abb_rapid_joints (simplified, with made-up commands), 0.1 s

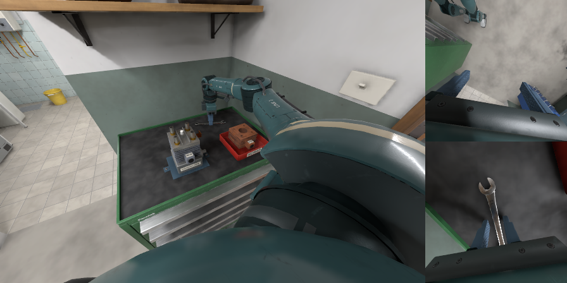R joints 87 47 -104 35 -78 79 114, 559 -527 19, 0 0 -100, -80 60 0, 30. L joints 1 116 14 106 119 -96 21, 352 416 274, 0 0 -100, 0 100 0, 110. Torso joints 485. Base. Head -46 42. Camera 88 -60 460, 52 -53 -67, -72 -70 0
T_ROB_R: MoveAbsJ [86.5,46.8,-104.0,34.7,-77.9,78.7,113.9], v10, fine, tool0;
T_ROB_R: g_MoveTo 30.1;
T_ROB_L: MoveAbsJ [0.9,116.2,14.2,106.1,119.5,-96.0,20.8], v10, fine, tool0;
T_ROB_L: g_MoveTo 110.0;
Set_torso [484.9];
Set_base [0.0,0.0,0.0];
Set_head [-45.8,41.8];

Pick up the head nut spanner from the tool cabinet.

T_ROB_R: MoveAbsJ [85.7,46.4,-103.8,34.2,-77.7,78.0,113.7], v50, fine, tool0;
T_ROB_L: MoveAbsJ [0.8,116.2,14.3,106.1,119.5,-96.0,20.8], v10, fine, tool0;
Set_base [-0.2,-0.1,0.0];
Set_head [-45.7,41.8];
